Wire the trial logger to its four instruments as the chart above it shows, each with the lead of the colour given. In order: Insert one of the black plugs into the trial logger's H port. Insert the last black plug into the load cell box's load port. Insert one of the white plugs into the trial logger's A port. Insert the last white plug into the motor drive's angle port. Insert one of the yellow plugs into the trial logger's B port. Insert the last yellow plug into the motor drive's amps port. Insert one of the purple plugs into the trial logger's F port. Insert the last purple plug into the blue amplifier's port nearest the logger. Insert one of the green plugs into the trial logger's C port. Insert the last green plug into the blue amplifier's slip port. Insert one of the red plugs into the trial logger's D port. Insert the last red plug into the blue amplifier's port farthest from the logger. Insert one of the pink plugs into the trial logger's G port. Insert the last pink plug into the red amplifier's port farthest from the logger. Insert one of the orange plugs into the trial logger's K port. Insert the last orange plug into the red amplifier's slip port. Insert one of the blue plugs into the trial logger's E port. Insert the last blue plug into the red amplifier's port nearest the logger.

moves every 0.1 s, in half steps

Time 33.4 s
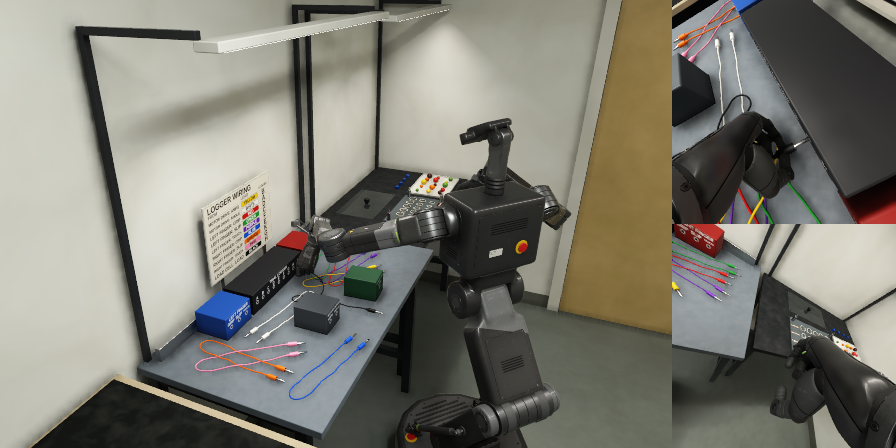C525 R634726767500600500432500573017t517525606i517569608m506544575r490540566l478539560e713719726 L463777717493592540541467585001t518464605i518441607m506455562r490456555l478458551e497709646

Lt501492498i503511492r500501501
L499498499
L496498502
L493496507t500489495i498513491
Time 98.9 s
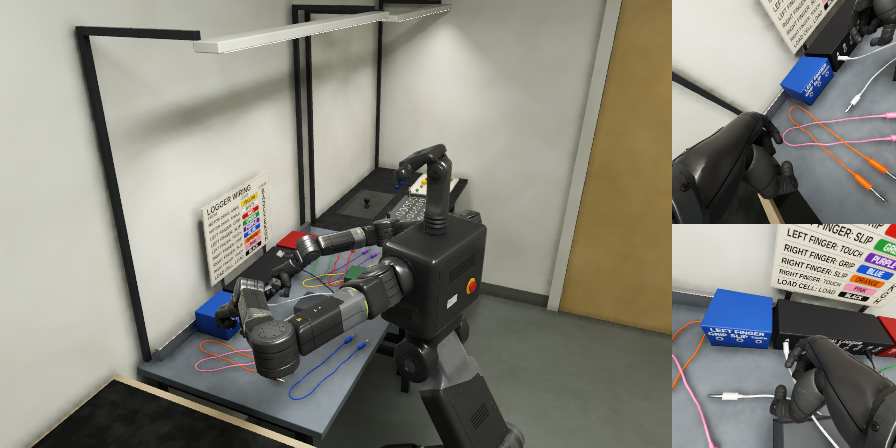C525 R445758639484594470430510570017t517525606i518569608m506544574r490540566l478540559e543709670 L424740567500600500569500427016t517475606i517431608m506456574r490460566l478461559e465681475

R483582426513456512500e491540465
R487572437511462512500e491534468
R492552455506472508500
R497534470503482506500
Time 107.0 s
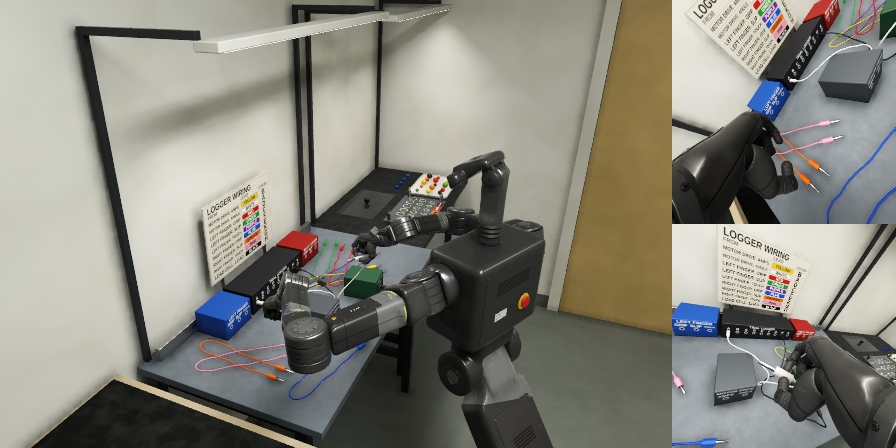C525 R516722639464593499449481584000t518537605i518559607m506545563r490543556l478542551e606698668 L457740577500600500554500416016t517475606i517431608m506456574r490460566l478461559e482682479

R507550493487528494500 L513510560500526500500
R505570491481538491500 L514516583500536500500
R505590486474548490500e464556462 L515522605500548500500
R506604484470556492500e467550462 L518526621500554500500
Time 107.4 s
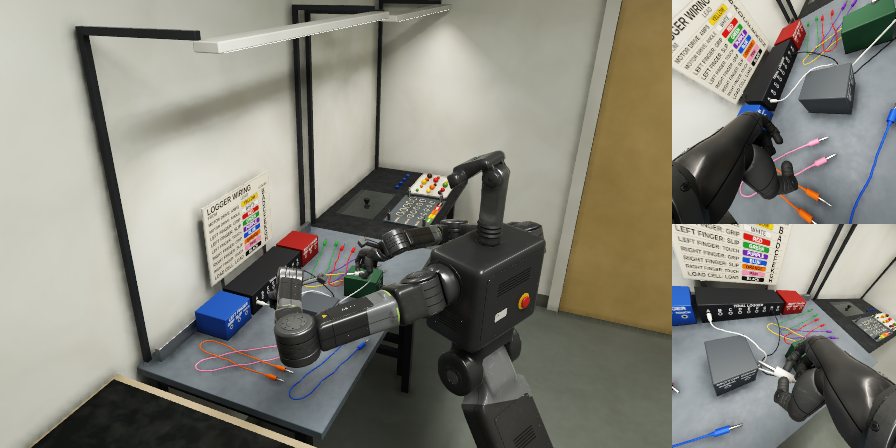C525 R516737636469595494475497597000t518537605i518559607m506545563r490543556l478542551e600707663 L459744595501600500528499404016t517475606i517431608m506456574r490460566l478461559e475689492

R509610484467560495500e474550463 L522528628501558501500
R511610485467560497500e484560461 L524528629501558501500
R509606484467558500500e495572455 L522526628501558501500
R508604483468556503500e502574453 L522526625501556501500
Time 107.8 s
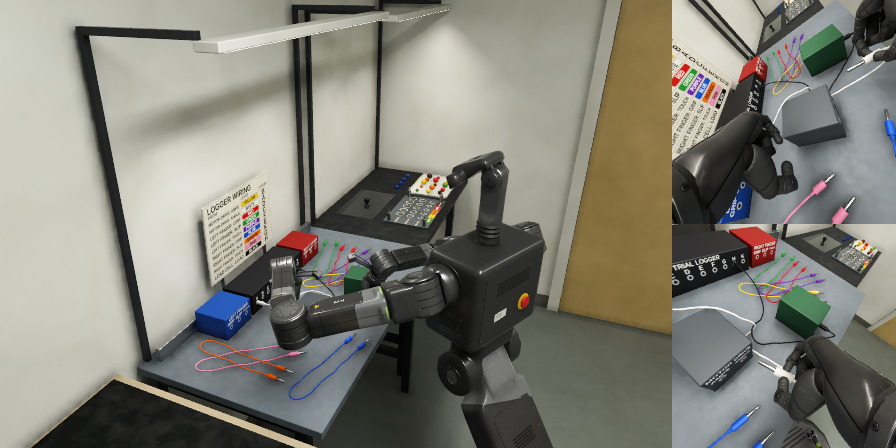C525 R518760632466593486516521597000t518537605i518559607m506545563r490543556l478542551e597719655 L463751622501600499487499401016t517475606i517431608m506456574r490460566l478461559e470698518

R499592489473548506500e503560457 L521530611501550501500
R494580495479538505500 L518534591501542501500
R486556501488524505500 L513538563501530501500
R482538505494514503500 L509538538501520501500
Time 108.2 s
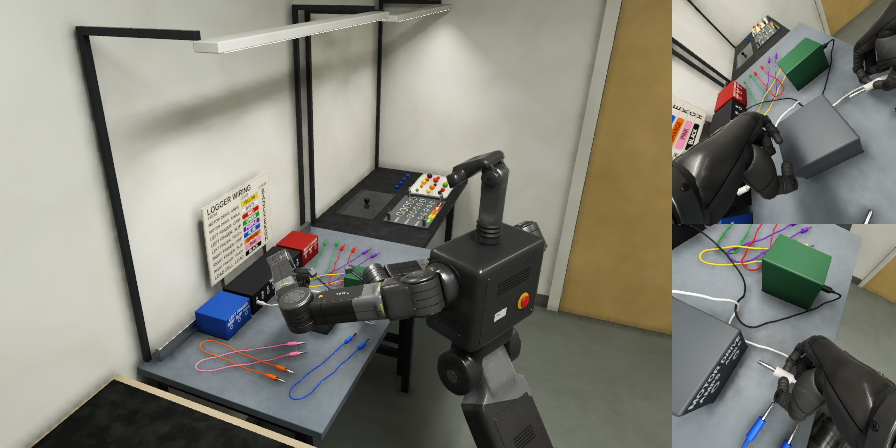C525 R515775632459590483537533587000t518537605i518559607m506545563r490543556l478542551e598729647 L466758639501600499461500408016t517475606i517431608m506456574r490460566l478461559e473704542

R482520505 L505528518
R489510503 L502518507
R497502503t501518489i505479483 L501510499
hold
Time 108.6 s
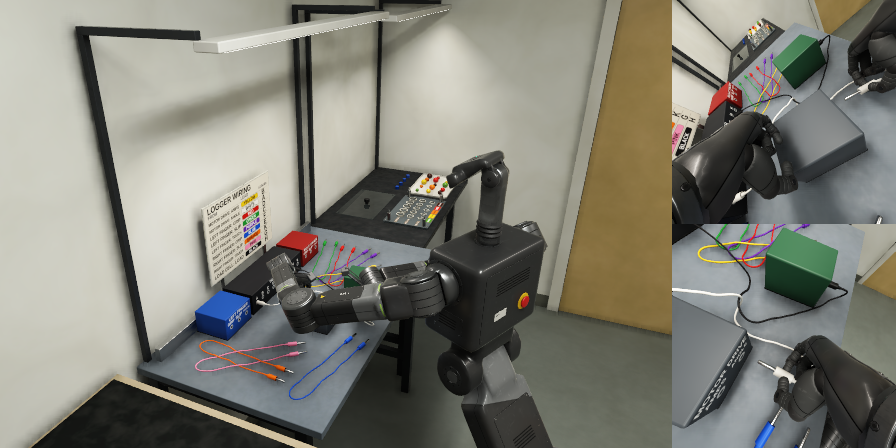C525 R513778632459590483539534586000t518537605i518559607m506545563r490543556l478542551e596730645 L466762640501600500459500409016t517475606i517431608m506456574r490460566l478461559e475706546

R501498501499500501500 L503498500
hold
hold
L503502500
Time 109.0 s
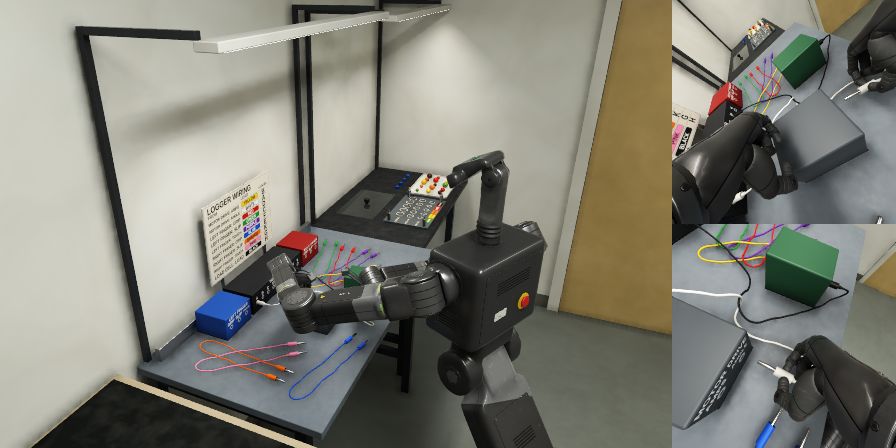C525 R513778633458589483538534586000t518537605i518559607m506545563r490543556l478542551e596730645 L466762640501600500459500409016t517475606i517431608m506456574r490460566l478461559e475706546

L504512498500500503500
L506522497
L504522498
L504522498i500500501
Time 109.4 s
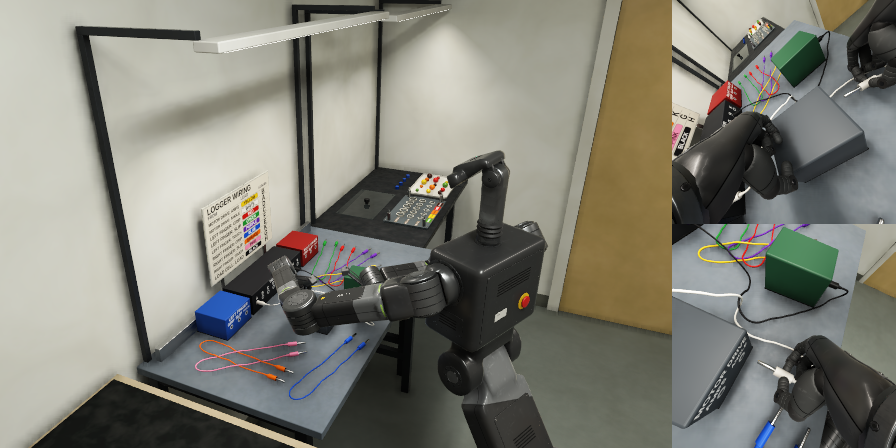C525 R513777632458589483538534586000t518537605i518559607m506545563r490543556l478542551e596730645 L467765640499600501460501409016t517475605i517431606m506456574r490460566l478461559e475707546

Lt500500501
Li500499501
Lt500498500i500502500m500500499r500500499l501500499
Lt500495500i500504500m500500497r500500497l501500497
Lt501493499i501506499
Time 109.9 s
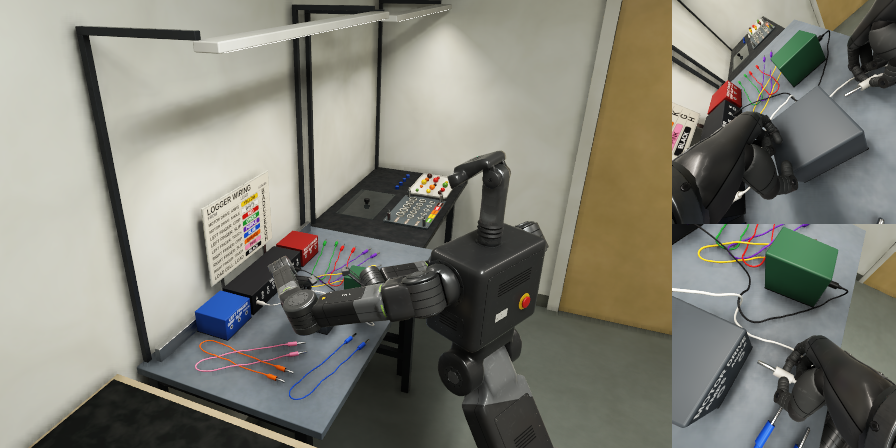C525 R513777632458589483538534586000t518537605i518559607m506545563r490543556l478542551e596730645 L466765640499600501460500408016t517475605i517432606m506456572r490460564l479461558e475708546

Lm500500497r500500497l501500497
R499498501 L504520498m500500497r500500497l501499498
R493498505500496497500 Lt500495500i500502500m500500497l501499498
R485496508497494494500 Lt500497501i500501501m500500497r500500497l500500498
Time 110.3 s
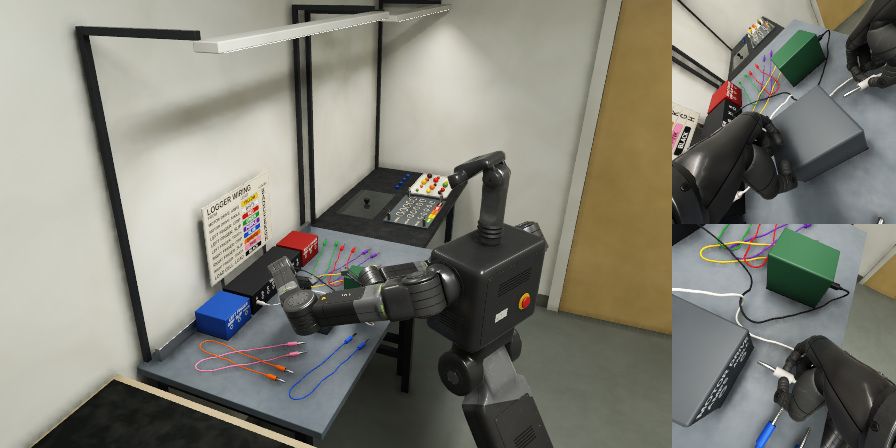C525 R512777633460590482537534586000t518537605i518559607m506545563r490543556l478542551e596730645 L466765640499600501460500408012t517472604i518434605m506456568r490460561l479460555e475708546

R481496510495492493500 Lt500499502i500500502m500500497r500499497l500500498
R479496511495492493500 Lt500500502i500499502r500499498l500499499
R482498511 Lt500501502m500499500r500498500l500499500
R485500508 Li500498502m500500502r500499502l500500502
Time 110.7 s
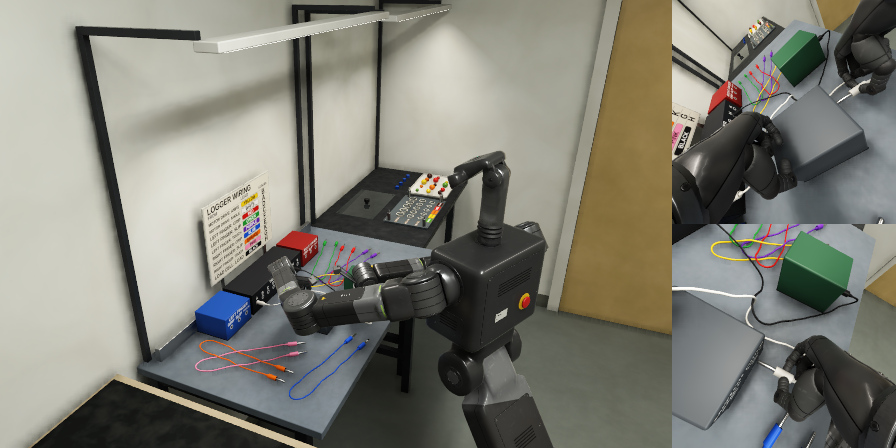C525 R508777634464591478535535587000t518537605i518559607m506545563r490543556l478542551e592727644 L466765640499600501460501408012t517472605i518434606m506456566r490459559l479459553e475708546

R488500508 Lt500502502i499498502m500500503r500500503
R486498509i505478482 Lm500501503l500501502
Lm500500503r500500502l500501502
Lr500500502
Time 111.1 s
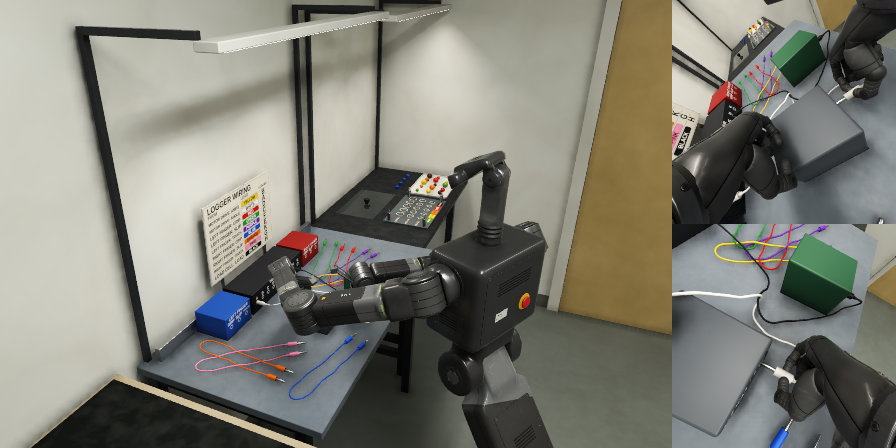C525 R506777635464591478535535587000t518537605i518559607m506545563r490543556l478542551e590726644 L466765640499600501460501409012t517472605i518435606m506456570r490459562l478461556e475708546

Lt500502502m500500502l501500502
Lr500500502
hold
Li499497502m500500501
hold
R497500503
hold
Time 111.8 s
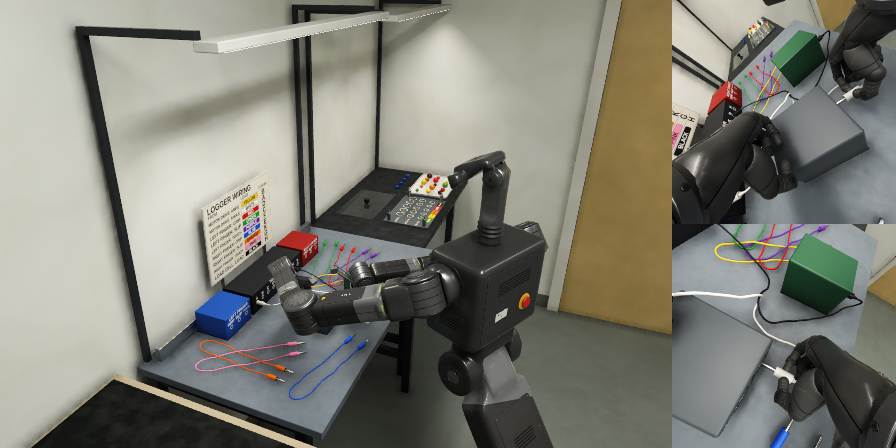C525 R505777635464591478535535587000t518537605i519559607m506545563r490543556l478542551e590726643 L466765640499600501460501409012t517473604i518435605m506457572r490459564l479460558e475708546

hold
hold
R499498501
R496498502501500499500
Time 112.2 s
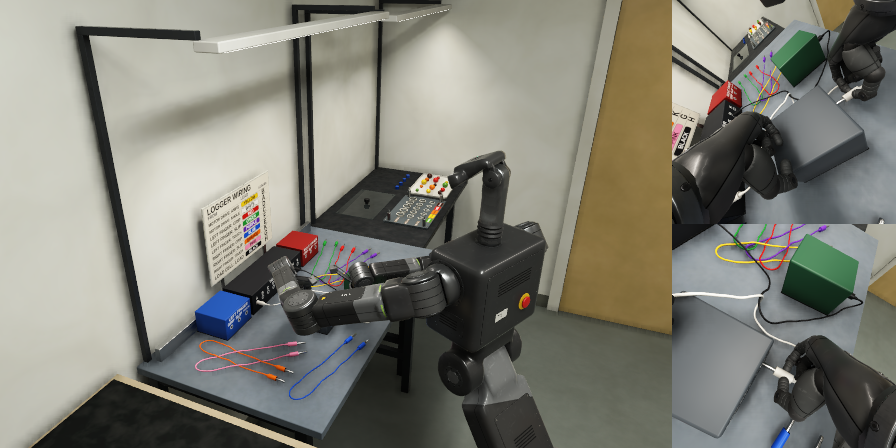C525 R505777636464591478535535587000t518537605i519559607m506545563r490543556l478542551e590726643 L466765640499600501460501409012t517473604i518435605m506457572r490459564l479460558e475708546

R490498505e487484502
R485498508e483478504
R479498511e482476502
R477496511t501518490i505478481e480478498
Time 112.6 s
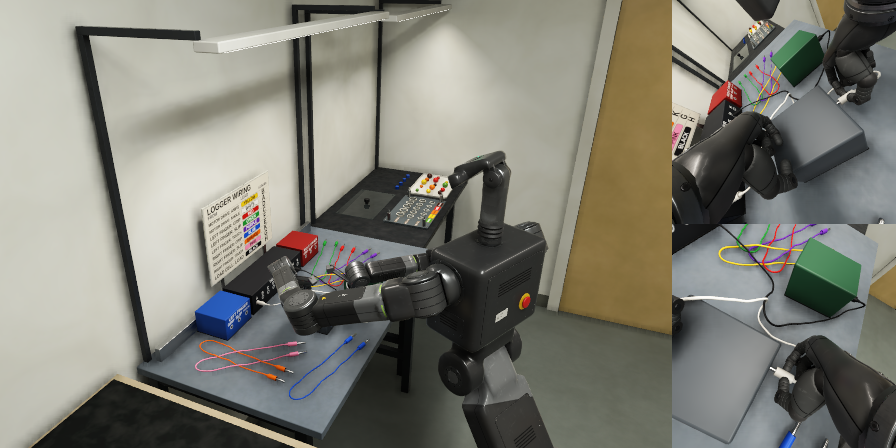C525 R503777637465591479536534587000t517537605i518559607m506545563r490543556l478542551e587723644 L466765640499600501460501408012t517473604i518435605m506457572r490459564l479460558e475708546

R477496511e481480497
R472496513e479478497 L504520498
R470496513e477476496
R472496513e480478495 L504522498
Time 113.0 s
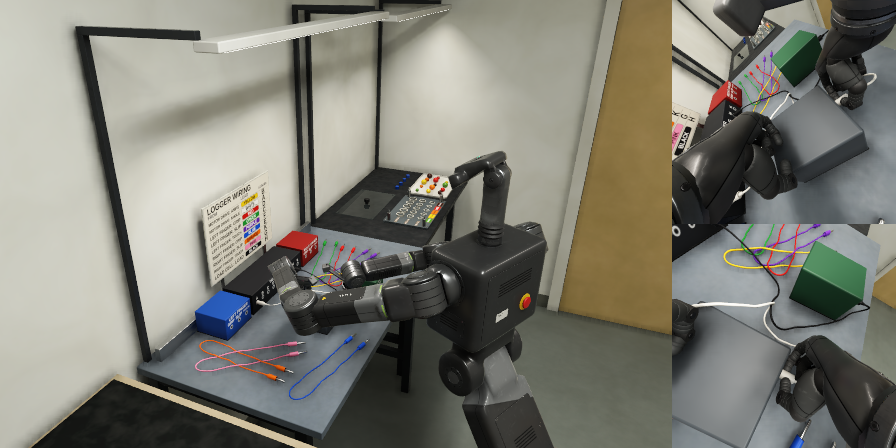C525 R499777638465591479536534587000t514537605i518559607m506545563r490543556l478542551e583719643 L466765640499600501460501408012t517473604i518435605m506457572r490459564l479460558e475708546

Rt504517491e486484495
R482496508t507519487i505480486
hold
hold
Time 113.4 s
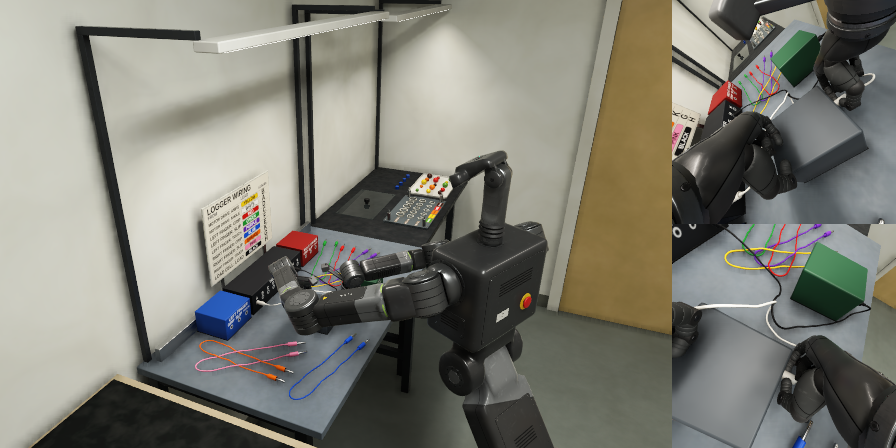C525 R499777639465591479536534587000t514537604i518559607m506545563r490543556l478542551e582718643 L467765640499600501460501408012t516473605i518434606m506457572r490459564l479460558e476708546

R497496500e502492510 L504524498
R508496497e507486519
R508498497e505488515
L503522497
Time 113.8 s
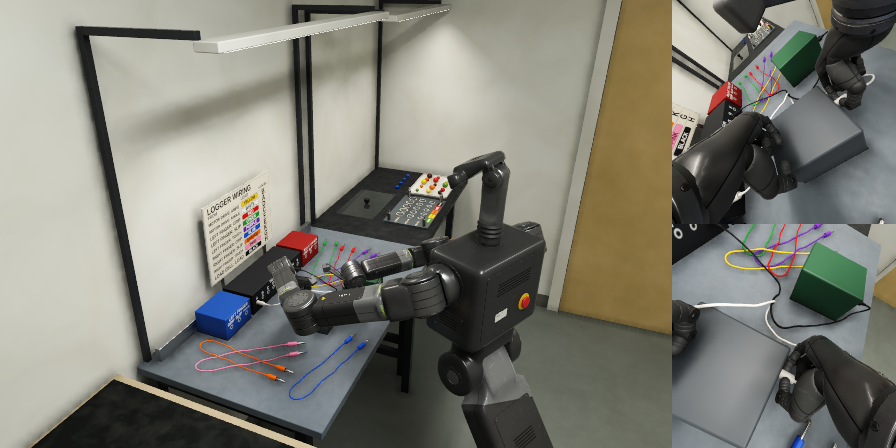C525 R499777638464591479536534587000t516537605i518559607m506545563r490543556l478542551e583716646 L467765640499600501459501409012t517473604i518434605m506457572r490459564l479460558e475708546

hold
L503520497
hold
R501498501500500500500
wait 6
Rt503519487
Rt502514492i503485491 Lm500500501l500500501
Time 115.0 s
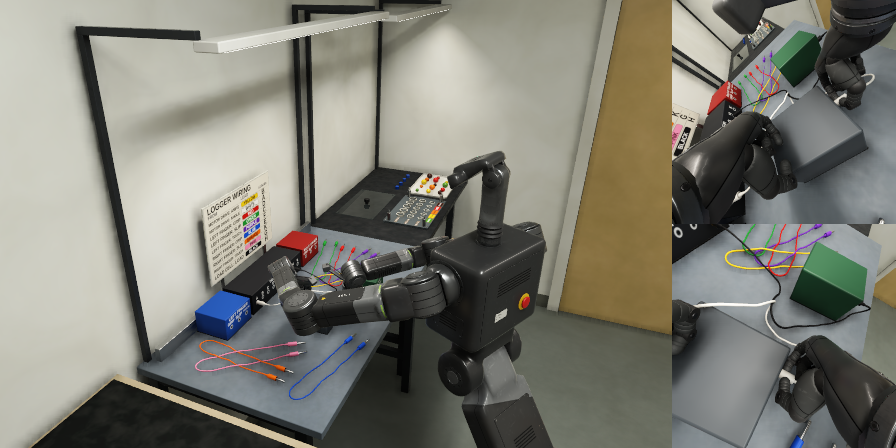C525 R499777638464591479535534587000t516537605i518559607m506545563r490543556l478542551e583716646 L467765640499600501459501409012t517473604i518434605m506457572r490459564l479460558e475708546

R503498500t501504498i501495498 Lt500503502i499496502r500501501
R504498498t500499500i500501500 Lt500504502i499495502m500500501
Rt500498500 Lt500505502i499494502m500500501r500500501l500500501
Rt500498500i499501499 Lt500505503i499493503
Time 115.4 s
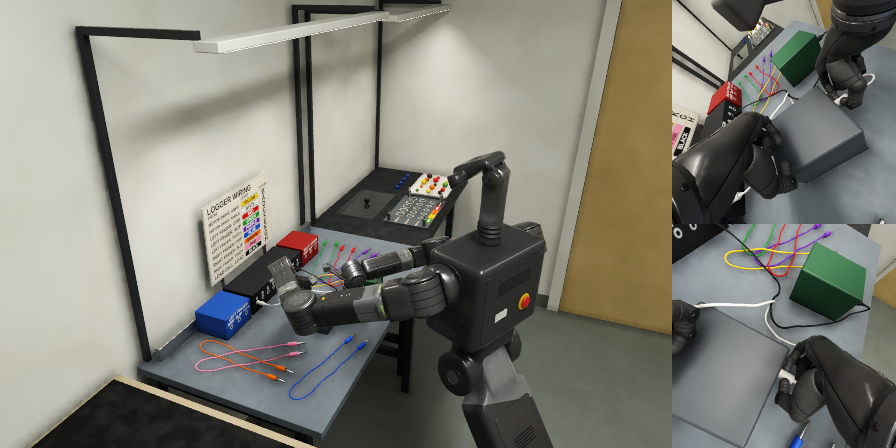C525 R500777638464591479536534587002t516535605i518561608m506545563r490543556l478542551e583716646 L467765641499600501459501409013t517474604i518435605m506457573r490460565l479461559e475708546

Rt500498500i500502500 Lt500506503i498491503
Rt500494501i499505500m500499502r500499502l500499501 Lt500506504i498490504
Ri499505500m500499506r500498504l500499504 Lt500507504i498490504
Rt501496501i500503500r500497505l500499503 Lt500507504i498491504
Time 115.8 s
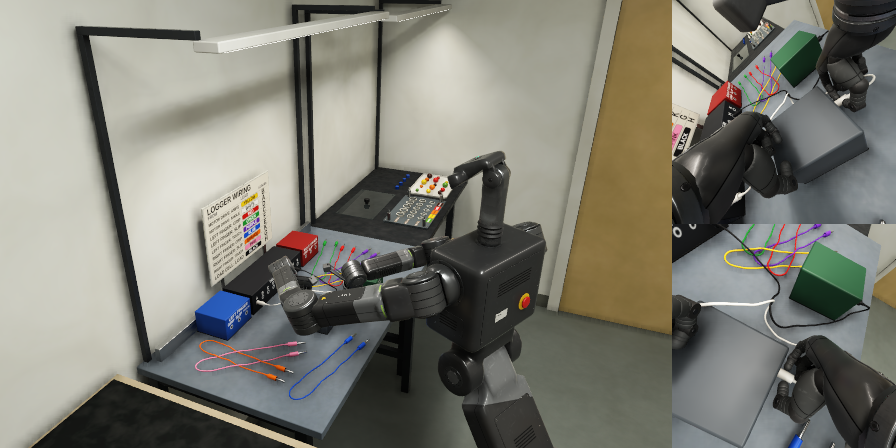C525 R500777638464591479536534587009t516530606i517565608m506544565r490542558l478541552e583716646 L467765641499600501459501409016t516475604i517431606m506457574r490459566l479461560e475708546

Rm500500506r500499506l501499505 Lt500508504i498491504
R501496501i500499500m500500506l500500503 L501518496t500509504i498491504
R503490500r500500504l500500503 L503514494i498491505
R504480501l500500502 L501506496t500510504i498491505
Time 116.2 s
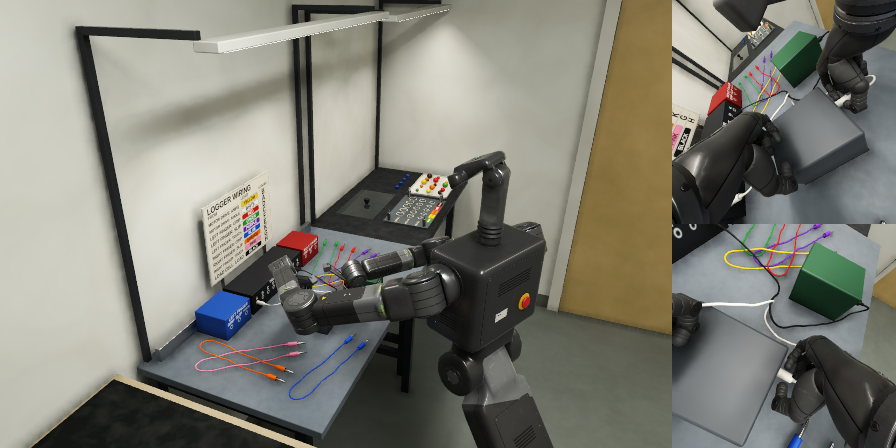C525 R500776638464591479536534587011t517529606i517566608m506543573r490541564l478540557e583716646 L467765641499600501459501409018t516476606i517429607m506457574r490459566l479461560e475708546

R506466500t500499500r500500502 L497494497i498491504
R510452498t500496500i500503500 L494482500t500501500i500500501
R514438494r500500501l501500501 L490472505t500493497i501507497m500500497r500500498l500500498
R517430493 L492466506500502500500t501486495i503515494r500500497
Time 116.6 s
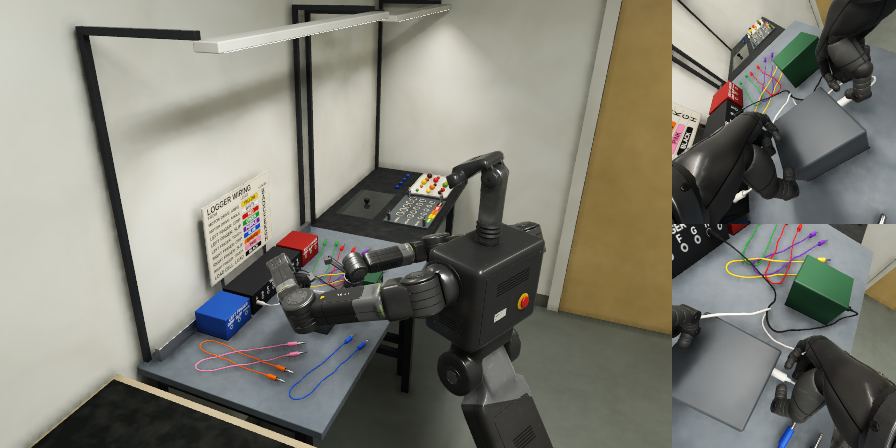C525 R501767637464591479536534587015t517526606i517568608m506543574r490540566l478540558e584713649 L465762641500600500459500409023t516480607i517428608m506457573r490459565l479461559e475706547

R517434493e501470517 L493470505t501481493i503518491m500500497l501500497
R515446495l500499501 L494480503t500502501i499495502m500500503r499500502l500500501
R511462497 L496488502m500500502r499500502
R508476497 L500496500m500500502
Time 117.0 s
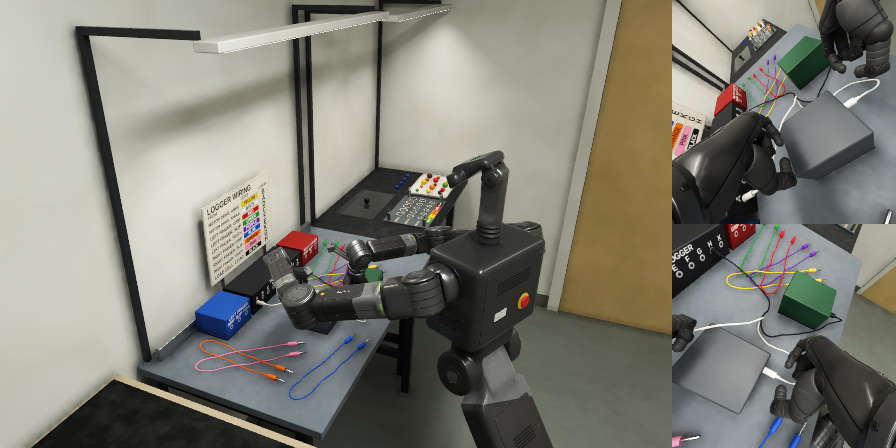C525 R504757637464591479535534587016t517525606i517569608m506543574r490540566l479539559e585708652 L464758642500600500458500409009t517470604i518436605m506457573r490460564l479461558e475704548

R504486498 Lt500505501m500500501r500500501
Li500499500
R503498500
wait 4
R504498498
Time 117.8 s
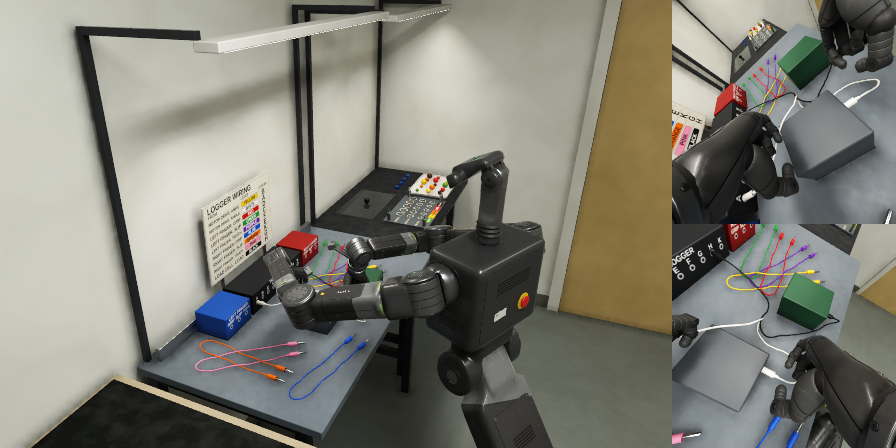C525 R504755636464591479536534587016t517525606i517569608m506543574r490540566l478539560e585708652 L463758642500600500458500409021t517478607i517428608m506457574r490460566l478460559e475704548

hold
hold
hold
B502498499
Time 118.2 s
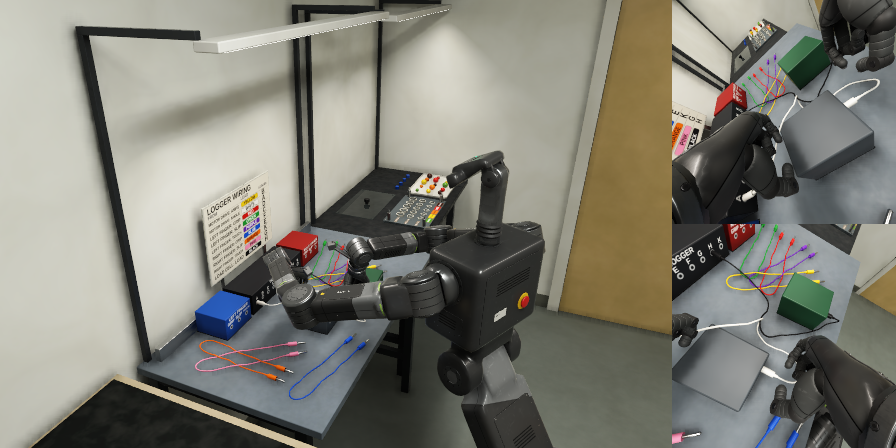C525 R504755636464591479536534587016t517525606i517569608m506543574r490540566l478539560e585708652 L463758642500600500458500409021t517478607i517428608m506457574r490460566l478460559e475704548

B506492496
B512485492
B519477487
R506500508 B525469483
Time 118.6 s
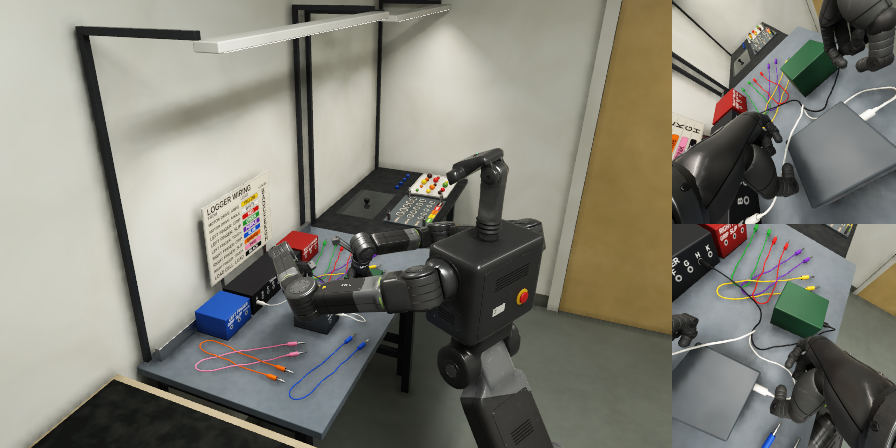C525 R509755648464591481538533586016t517525606i517569608m506543574r490540566l478539560e589708660 L468758655500600500456500410021t517478607i517428608m506457574r490460566l478460559e476704559

B529463480
B533458478
B537453475
B539450473
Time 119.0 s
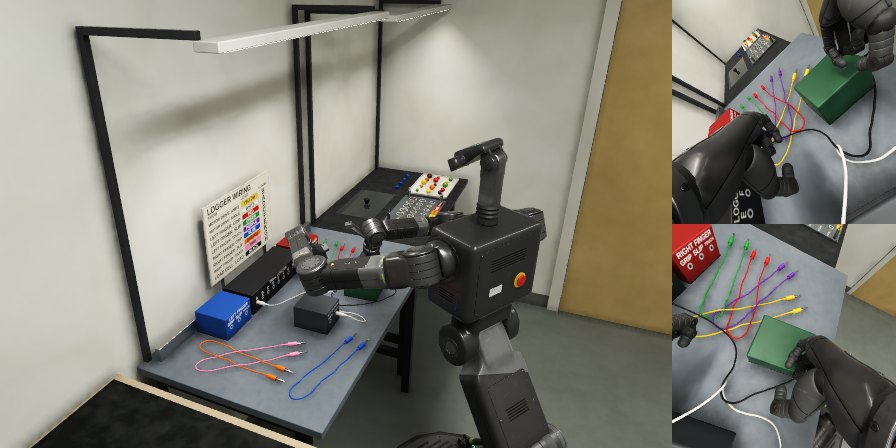C525 R521755678463591483544534583016t517525606i517569608m506543574r490540566l478539560e602708682 L481758687500600500450500414021t517478607i517428608m506457574r490460566l478460559e482704588

B541447471
B542445471
B542445471
B542447472
